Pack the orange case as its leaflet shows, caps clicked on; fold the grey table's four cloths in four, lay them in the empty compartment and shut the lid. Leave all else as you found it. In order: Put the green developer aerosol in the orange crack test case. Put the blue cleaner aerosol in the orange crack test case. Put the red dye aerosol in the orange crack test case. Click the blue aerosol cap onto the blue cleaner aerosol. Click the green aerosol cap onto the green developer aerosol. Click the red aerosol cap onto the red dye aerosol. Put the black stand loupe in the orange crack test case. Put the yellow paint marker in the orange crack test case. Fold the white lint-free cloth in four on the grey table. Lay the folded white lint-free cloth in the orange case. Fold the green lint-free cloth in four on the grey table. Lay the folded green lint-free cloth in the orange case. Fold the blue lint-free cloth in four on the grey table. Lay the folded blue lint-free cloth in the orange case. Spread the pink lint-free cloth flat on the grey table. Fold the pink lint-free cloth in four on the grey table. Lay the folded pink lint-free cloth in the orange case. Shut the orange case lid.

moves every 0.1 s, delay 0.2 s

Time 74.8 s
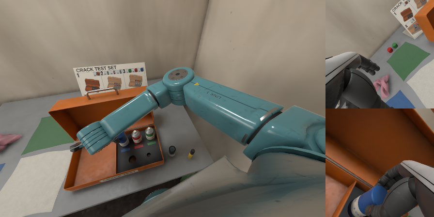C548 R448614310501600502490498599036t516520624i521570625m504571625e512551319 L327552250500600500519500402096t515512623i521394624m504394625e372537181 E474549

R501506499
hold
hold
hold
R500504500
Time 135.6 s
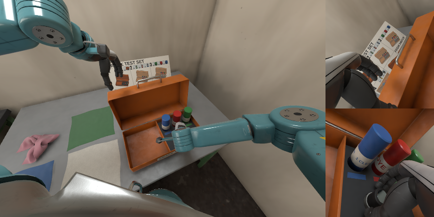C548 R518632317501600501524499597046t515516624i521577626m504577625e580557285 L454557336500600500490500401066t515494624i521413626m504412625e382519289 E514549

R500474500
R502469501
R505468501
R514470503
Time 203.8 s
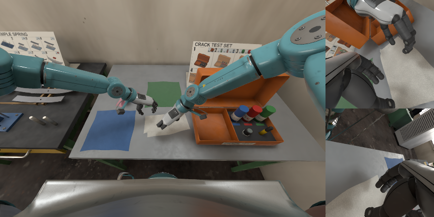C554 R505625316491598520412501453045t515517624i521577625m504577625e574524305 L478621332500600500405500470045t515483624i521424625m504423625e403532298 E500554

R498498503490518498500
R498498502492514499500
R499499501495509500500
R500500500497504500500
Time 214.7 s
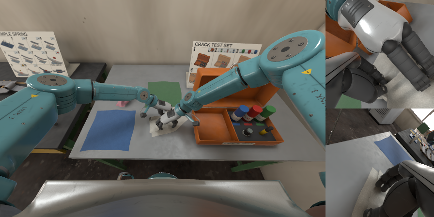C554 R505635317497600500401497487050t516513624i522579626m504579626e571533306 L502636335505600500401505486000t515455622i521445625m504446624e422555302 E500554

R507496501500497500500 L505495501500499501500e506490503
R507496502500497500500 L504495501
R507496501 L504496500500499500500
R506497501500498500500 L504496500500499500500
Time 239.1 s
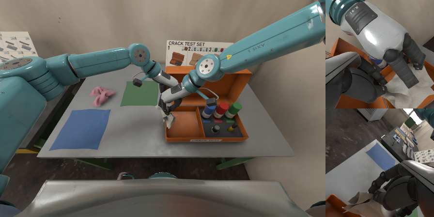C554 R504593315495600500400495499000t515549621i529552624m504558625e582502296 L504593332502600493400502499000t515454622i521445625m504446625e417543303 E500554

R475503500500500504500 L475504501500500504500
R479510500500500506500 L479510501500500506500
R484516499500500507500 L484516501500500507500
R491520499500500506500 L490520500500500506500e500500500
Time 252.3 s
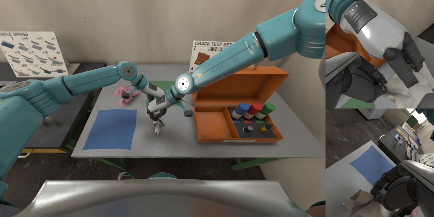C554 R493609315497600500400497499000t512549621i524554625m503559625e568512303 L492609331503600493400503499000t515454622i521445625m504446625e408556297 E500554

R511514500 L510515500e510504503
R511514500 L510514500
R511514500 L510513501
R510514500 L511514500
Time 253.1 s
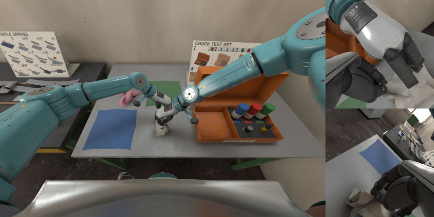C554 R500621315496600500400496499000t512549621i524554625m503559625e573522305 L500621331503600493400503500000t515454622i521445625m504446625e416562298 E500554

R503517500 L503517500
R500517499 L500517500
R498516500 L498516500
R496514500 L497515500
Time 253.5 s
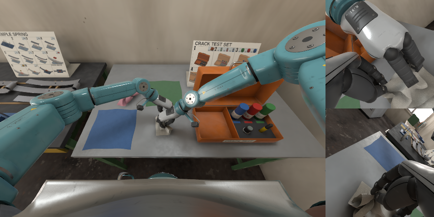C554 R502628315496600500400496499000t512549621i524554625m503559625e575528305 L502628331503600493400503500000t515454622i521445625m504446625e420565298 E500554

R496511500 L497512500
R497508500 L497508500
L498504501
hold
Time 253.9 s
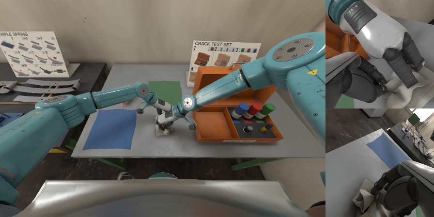C554 R501634315496600500400496499000t512549621i524554625m503559625e573533306 L501634331503600493400503500000t515454622i521445625m504446625e420569296 E500554

R500500499
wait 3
Rt506517491i496485493m502490495 L500500500t504479489i498517492m500507496
R500498500t504500499i498498498m501499498 L500499500t502496497i499504497m500497499
R500497500t503479503i498512500m501510499 L500498501t501517502i501489500m500486501
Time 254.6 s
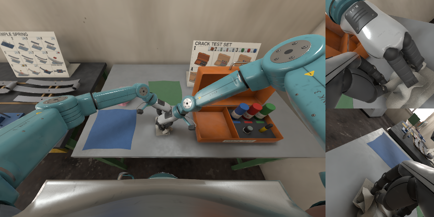C554 R501635315496600500400496500000t512549621i524554625m503559625e573534306 L501635331503600493400503500000t515454622i521445625m504445625e420569296 E500554

R500497499t503472504i499518501m501512500 L500497501t502524502i502484500m501484501
R500498500t504471503i498518501m501513500 L500497500t501526502i501484500m501483501
R500498501t501486501i499509500m500506500 L500497500t500514501m500491500
R500498500t500496500i499502500m500502500 L500498500t500504500i500497500m500497500
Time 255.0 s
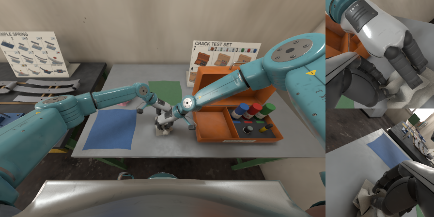C554 R501634315496600500400496499016t514534623i522564625m504567625e573534306 L501634332503600493400503500016t515467623i521436625m504434625e420569296 E500554

R500497500 L500498500m500501500
R500497500 L500498500
R500498500t500501500m500499500 L500497500i500501500
R500498500 L500497500
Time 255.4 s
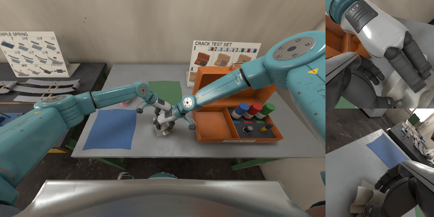C554 R501633315496600500400496499037t515520624i521573625m504573625e573533306 L501633332503600493400503500038t515479624i521427625m504426625e420568296 E500554

R500498500
L501499500
R500499500
hold
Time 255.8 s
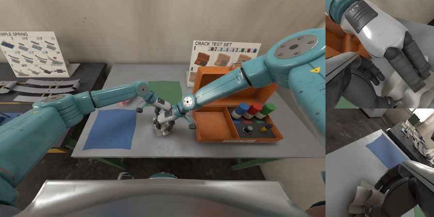C554 R501632315496600500400496499036t515521624i521572625m504572625e573532306 L501632332503600493400503500037t515479624i521427625m504427625e420568297 E500554

hold
hold
R500494500 L500494500
R500487500 L499487500
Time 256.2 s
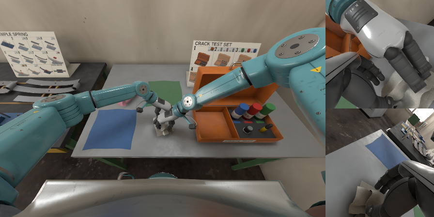C554 R501632315496600500400496499036t515521624i521572625m504572625e573532306 L501632332503600493400503500037t515479624i521428625m504427625e420568297 E500554

R503480500 L497480499e491487503
R505477498500502500500 L494477498500499500500e488485503
R508481498500507500500 L490481497500493501500
R510488497499511499500 L488487496500488501500
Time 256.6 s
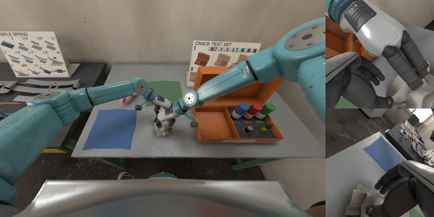C554 R501625315496600500400496500036t515521624i521572625m504572625e574527305 L500626331503600493400503500037t515479624i521428625m504427625e418565297 E500554

R510493497499512499500 L487493495501488501500
R508495498500511500500 L488495496501489501500
R508496499500510500500e504492497 L489497496501490501500
R511496497499511499500e511495496 L487497495501489500500
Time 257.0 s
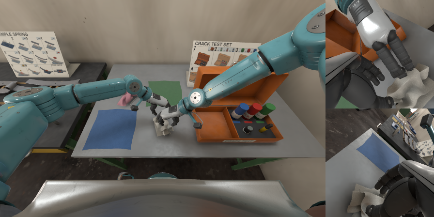C554 R505620314497600500401497515036t515521624i521572625m504572625e575518304 L495621330503600495401502485037t515479624i521428625m504427625e410560296 E500554

R514495496500514498500e513496495 L483496493501486501500
R515495495500516498500e516494494 L480496492501484501500
R516495495499516499500 L480495492501484501500e479495489
R515496496499516499500 L480496493501484502500
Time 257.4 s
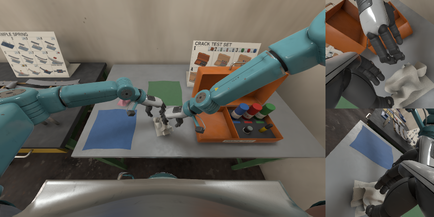C554 R510618313498600501406498533036t515521624i521572625m504572625e579516302 L489619327502600497406501467037t515479624i521428625m504427625e402558293 E500554

R513496497500516499500e516503495 L481494493501484502500
R511499496500517499500e519509496 L483498490500484501500
R509499498500517499500e518513496 L485497490501483501500
R507499499500516500500e514514497 L488498489501483501500
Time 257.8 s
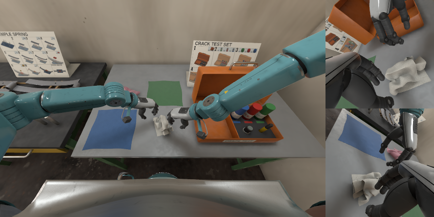C554 R516617311500600500416500554036t515521624i521572625m504572625e585515300 L480617324501600499416500446037t515479624i521428625m505427625e393557288 E500554

R506499498500516500500e514517497 L491500490500484501500
R505499498500516500500e514520497 L493500491500484500500
R505501499500517500500e512522498 L495501490500483500500
R504501499500517500500e508522499 L495501489500483500500
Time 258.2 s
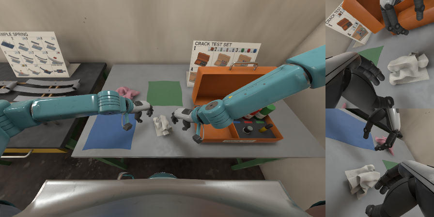C554 R519616310500600500432500573036t515521624i521572625m504572625e592521298 L476617320500600500431500427037t515479624i521428625m505427625e389560283 E500554

R504501499500516500500e505521499 L496500489500484500500
R504501498500516500500e504522499 L497501488500484500500
R504501499500516500500e502522499 L498501488500484501500
R504502499500516500500e496515502 L497501489500484501500
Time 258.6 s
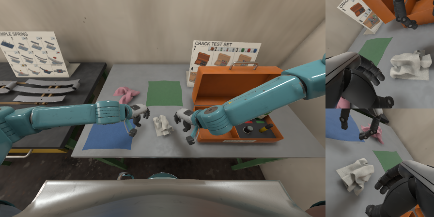C554 R521617309500600499451500587036t515521624i521572625m504572625e596530297 L474616315500600500451500413037t515479624i521428625m505427625e389563280 E500554

R503501499500515500500e493511503 L497501490500485500500
R502501499501512500500 L497501491500487500500
R502501500501509500500 L498501493500490500500
R502501500500506500500 L500501495500494500500
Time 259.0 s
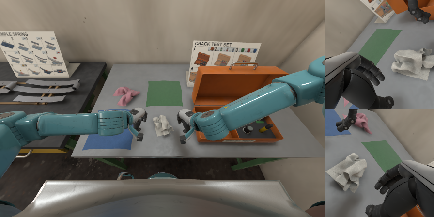C554 R523617309500600500472500596036t515521624i521572625m504572625e596537298 L472617311500600500472500404037t515479624i521428625m505427625e391568280 E500554

R500500500 L500500498
hold
hold
hold
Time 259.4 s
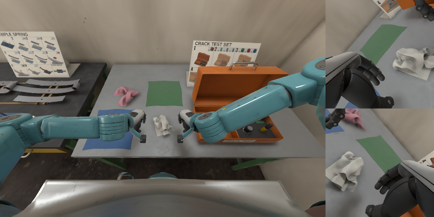C554 R523617309500600500479500598036t515521624i521572625m504572625e594539298 L472617309500600500480501402037t515479624i521428625m505427625e393571280 E500554

R501500500 L505503501t500498500i500502500m500503500
R501500500500499500500 L511506503i500501500m500501500
R502500500500498500500 L519509504500499500500t501487498i500507499m500504499
R502500500500497500500 L523511506500498500500t500498500i500502500m500502500
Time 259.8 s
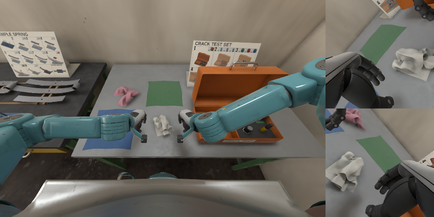C554 R523617309500600500479500598036t515521624i521572625m504572625e594539298 L473618309500600500480500402035t515478624i521428625m505429625e394571280 E500554

R503500500500497499500 L527513506500497500500t500491498i500506499m500504499
R503500500500497500500 L528514507501497500500t499504501i500498501m500500501e531512511
R503500500500498500500 L529515507501497500500t500496500i500502500m500501500e531511510
R503500500500498500500 L527515507501498500500t499505502i500497501m500499501e529511506
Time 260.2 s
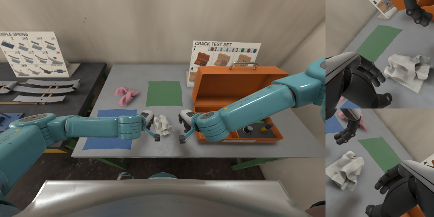C554 R524617309500600500475500597036t515521624i521572625m504572625e596538298 L484623312500600500483500401023t516471623i521433624m505432624e404576284 E500554

R503500500500497500500 L520515504t500504501e521509502
R503500500500497500500 L512515502501499500500
R502500500500497500500 L506515501
R502500500500497500500 L502514500
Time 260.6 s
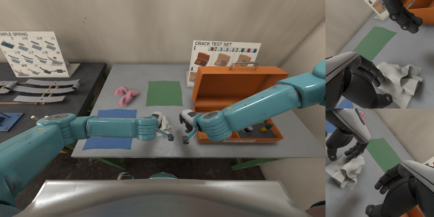C554 R525617309500600500471500596036t515521624i521572625m504572625e598537296 L493629314500600501486501401028t515474624i521431625m505431625e415580287 E500554

R503500500500497500500 L500512500
R503500500500497500500 L500511500
Re506504496 L500509500
R501500500500499500500 L500507500
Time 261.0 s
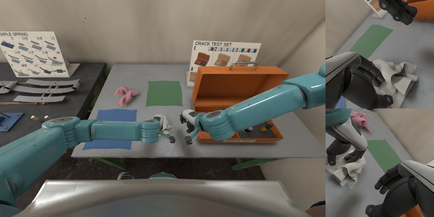C554 R527617309500600500467500594036t515521624i521572625m504572625e600537295 L494635314500600502486502401030t515476625i521431625m505431626e417583286 E500554

Re504505497
hold
hold
hold
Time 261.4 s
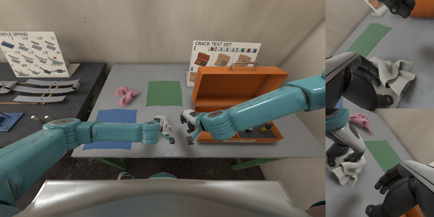C554 R527617309500600500466500594036t515521624i521572625m504572625e602538294 L494637315500600502486502401030t515476625i521431625m505431626e417584285 E500554

L500501500
L500502500
L500503500
L500503500
L500503500
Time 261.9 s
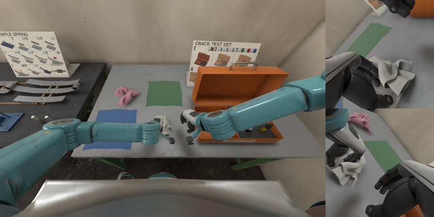C554 R527617309500600500466500594036t515521624i521572625m504572625e602538294 L494638315500600502486502401030t515476625i521431625m505431626e417584285 E500554

L500503500t500497500i500503500m500502500
L500502499t500496500i500502500
L500502498t501490498i500505499m500503499
L500502497t501485496i500509498m500505499
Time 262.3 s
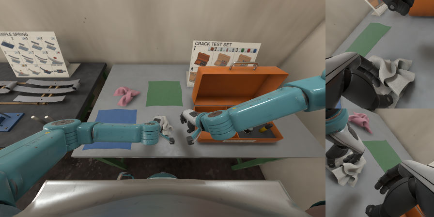C554 R527617309500600500466500594036t515521624i521572625m504572625e602538294 L494639315500600502486502401027t515474625i521432625m505432625e417585284 E500554

L499501496500500500500t501485496i499509498m500505499
Li499507498m500504499
L499501497501500500500t500494499i500505499m500503500
L500501497m500503499
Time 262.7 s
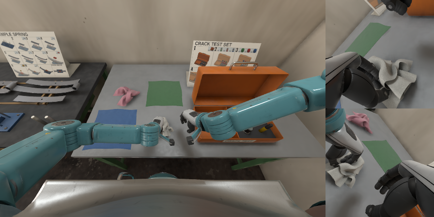C554 R527617309500600500466500594036t515521624i521572625m504572625e602538294 L494639313500600502486502401005t516459621i521441624m505438624e417585284 E500554

L500500497t500496499i500504499m500503499
L500500498t500495499i500505499m500503500
L499500498m500503500
L499500497501500500500
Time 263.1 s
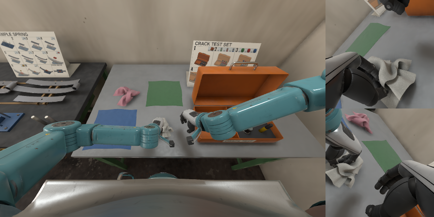C554 R527617309500600500466500594036t515521624i521572625m504572625e602538294 L494639312500600503486503401001t516457621i521442623m505441623e417585283 E500554

Lt500494498i499506498m500503499
L500501498i499507498m500503499
hold
Lt500493498
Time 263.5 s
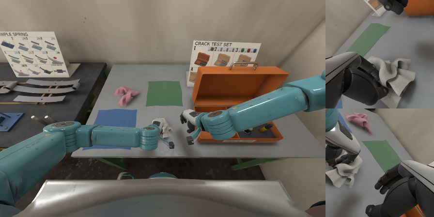C554 R527617309500600500466500594036t515521624i521572625m504572625e602538294 L494639312500600504486504401000t517457622i521442624m505442624e417586283 E500554

Lm500503500
hold
Lt500492497i500508497m500504499
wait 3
L500497500
L500493500
L500491501e499495505
L500491501
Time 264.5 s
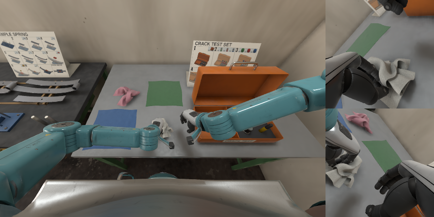C554 R527617309500600500466500594036t515521624i521572625m504572625e602538294 L494638311500600504486504401000t516457622i521442624m504443624e417586283 E500554

L500491500
L500491500
L500491500
L500492500
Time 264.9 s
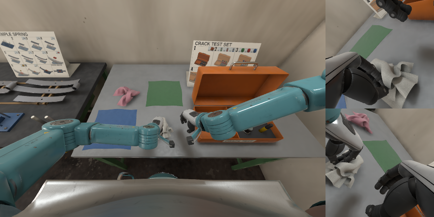C554 R527617309500600500466500594036t515521624i521572625m504572625e602538294 L494634311500600504486504401000t516457622i521442624m504443624e416584284 E500554

L500495500
hold
hold
hold
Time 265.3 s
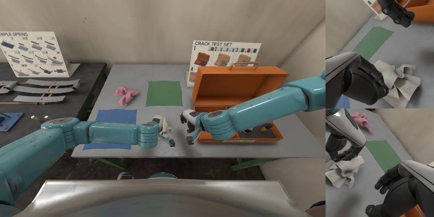C554 R527617309500600500466500594036t515521624i521572625m504572625e602538294 L494631311500600504486504401000t516457622i521442624m504443624e416583285 E500554

hold
R501496500499500502500t500494500i500506500m500506500 L500494501t501485493i499513495m500506497
R502491500498500504500t500493500i500507500m500507500 L499487502501500499500t502483492i499514494m500507497
R503485501498500507500 L499479502t502482492i500515494
R503481501497500509500 L498474502501500500500i500515494e499489508
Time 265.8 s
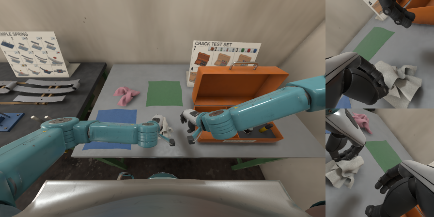C554 R527616309498600499466500594041t515519624i521575625m504575625e603538293 L494630312500600504486504401000t516457622i520442624m504444624e416583285 E500554

R503481502496500511500 L498469503501500500500e500487510
R501483503497500512500 L498467503501500500500e500487510
R501489502498500512500 L498467503501500500500e500487510
R501493501498500512500 L497467504502500500500t502481492i499516494m500507497
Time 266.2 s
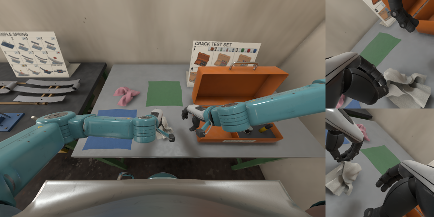C554 R528609310485599495466500594049t515515624i521579625m504579625e611534287 L493618313501600506486506401000t517457622i521442625m504444624e416579288 E500554

R501496501498500512500 L497466504503501500500
R501497502498500513500 L497467504503501500500
R500497502498500513500 L496467504504501499500t502480491i500517493m501507497
R500497502498500512500 L496467505505501499500e497484508
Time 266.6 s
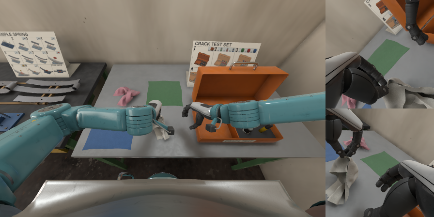C554 R527606310468594492466497594050t515515624i521579625m504579625e618535279 L492604314501600509485510402000t516457623i520442625m503445624e415574292 E500554

R500496501499500512500 L495467505505502499500e496482508
R501497501499500512500 L495467505505502499500e496483508
R500497502498500513500 L496467506505502499500e497484507
R499497502498500513500 L496467506505502499500e497484506
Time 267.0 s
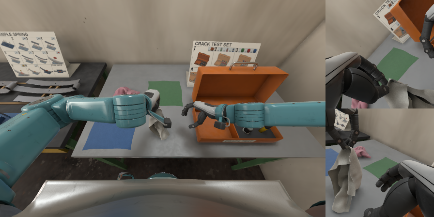C554 R527604311451587490467493594050t515515624i521579625m504579625e623538272 L490590317503599516483517403000t518457623i523443625m504445624e414567295 E500554

R500497502498500512500 L495467506505502499500e496483505
R500497502499500512500 L495468505505502499500e496481505
R499497502499500513500 L495467505506501499500e493472507
R499497502498500513500 L495467505506501499500e490463506
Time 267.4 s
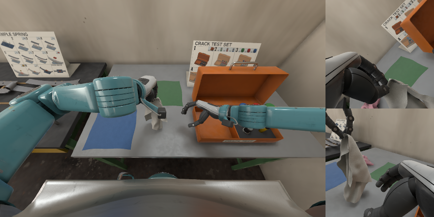C554 R526602311437576487468490594050t515515624i521579625m504579625e625541267 L488576319506597524481524405000t518457623i523443625m504445624e413560298 E500554

R499497502498500512500 L495467506505502499500e488462503
R499497502499500512500 L495467506505502499500e490471501
R499497502499500512500 L495468505505502499500e493479500
R500497502498500512500 L495468505505502499500
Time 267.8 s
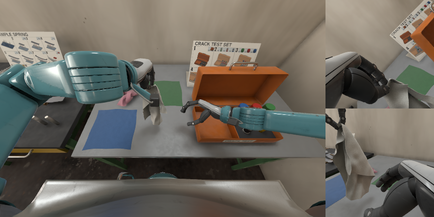C554 R525600312424563485470486594050t515515624i521579625m504579625e627547263 L486562322508595531479532408000t518457623i523443625m504445624e409547300 E500554

R499497502498500512500 L496469505505502499500
R499498502498501511500 L496472505504501499500
R499499501499501509500 L497477504504501499500
R500499501500500506500 L497483503
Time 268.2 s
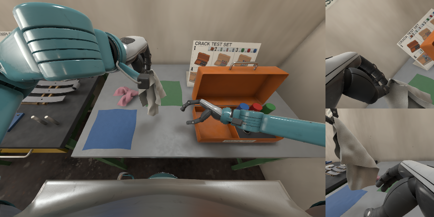C554 R524598313414549484473484595050t515515624i521579625m504579625e627554259 L484548324510592538477539411000t518457623i523443625m504445624e406539299 E500554

R500499501500500503500 L498491502
L499497501501500500500
hold
hold
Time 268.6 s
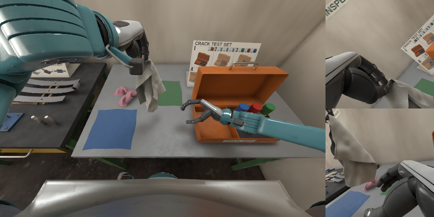C554 R524598313411542484474483595050t515515624i521579625m504579625e626558257 L483542325511591540477542412000t518457623i523443625m504445624e405535299 E500554

hold
hold
hold
hold
